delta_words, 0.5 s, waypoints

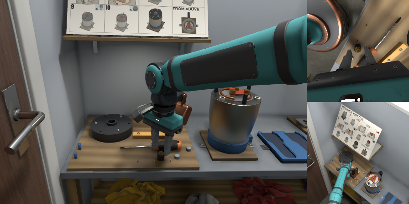R 34 397 555, 0 100 0, -74 0 68, 37. Base. Camera 451, 1 41 91, 100 -3 0

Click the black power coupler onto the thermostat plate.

R right 2 down 18
